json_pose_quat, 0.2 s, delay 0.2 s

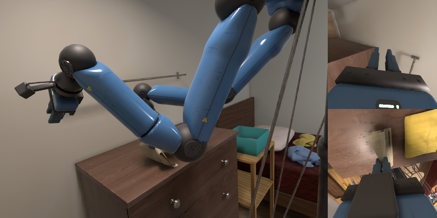R 447 219 281, 3 -12 -99, 2 -99 12, 9. L 494 542 478, 81 12 -58, 59 -15 79, 22. Base. Camera -110 684 558, 70 -69 -18, -71 -70 -10
{"right": {"position": [0.447, 0.219, 0.281], "rotation": [0.062, 0.998, 0.010, 0.012], "gripper": 0.009}, "left": {"position": [0.494, 0.542, 0.478], "rotation": [0.259, 0.657, 0.598, 0.380], "gripper": 0.022}, "base": [0.000, 0.000, 0.000]}

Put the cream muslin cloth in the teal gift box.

{"right": {"position": [0.453, 0.213, 0.323], "rotation": [0.026, 0.999, 0.012, 0.043], "gripper": 0.004}}
